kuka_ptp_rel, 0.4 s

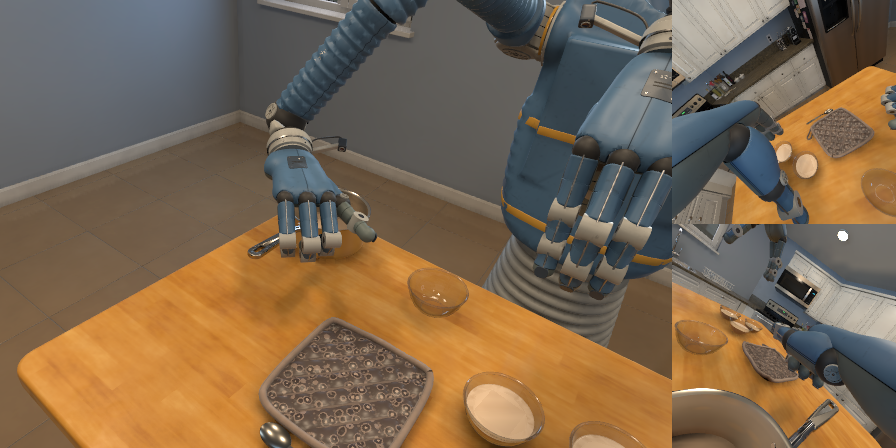R joints 115 6 -31 91 -71 80 35, 752 -370 75, 33 34 -88, 61 64 47, 0, tips 106 152 127, 40 95 142, 9 96 149, -22 89 141. L joints 137 11 51 97 97 52 -100, 713 -2 302, 0 0 -100, -100 0 0, 154, tips 26 17 196, 37 -167 198, 7 -168 200, -22 -169 194. Torso joints 335. Camera 1306 8 609, -71 -44 -55, -57 82 9

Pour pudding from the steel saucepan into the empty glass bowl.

R: PTP_REL {A1 -1.12, A2 2.53, A3 0.08, A4 0.46, A5 4.79, A6 -2.86, A7 -0.77}
L: PTP_REL {A1 0.11, A2 0.07, A3 0.00, A4 0.15, A5 -0.04, A6 0.00, A7 0.08}
